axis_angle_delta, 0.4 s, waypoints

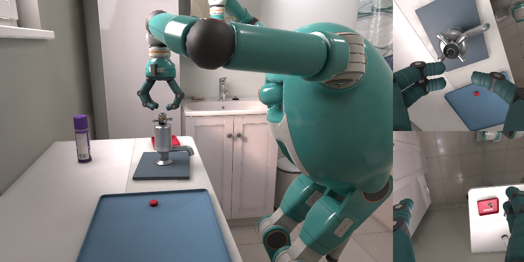R 275 -343 329, 0 0 -100, 0 100 0, 126, tips 0 -75 146, 12 74 147, -12 74 147. L 494 51 187, 1 -1 -100, -88 47 -1, 32, tips 0 25 129, 12 -24 130, -12 -24 131. Base. Camera 469 931 374, -8 -96 -28, -100 9 0

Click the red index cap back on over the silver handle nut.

right position: 0.0 0.0 0.0
left position: 1.0 13.2 -7.0; rotation: -0.01 0.03 1.00 12.9; gripper: 3.2; thumb: 0.0 0.0 0.0; index: 0.0 0.0 0.0; middle: 0.0 0.0 0.0
